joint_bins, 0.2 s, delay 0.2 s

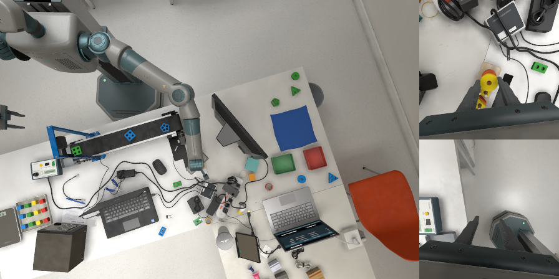R joints 106 74 -116 138 -95 80 -31, 393 -363 148, 0 0 -100, -100 -8 0, 59. L joints 92 64 -114 59 -77 71 -142, 605 678 79, 0 -1 -100, 71 -70 1, 50. Torso joints 669. Base. Camera 578 756 1462, -9 -1 -100, -3 100 -1

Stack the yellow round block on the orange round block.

128 128 128 128 128 128 128 117 126 128 128 127 128 126 127 80 128 128 128 128
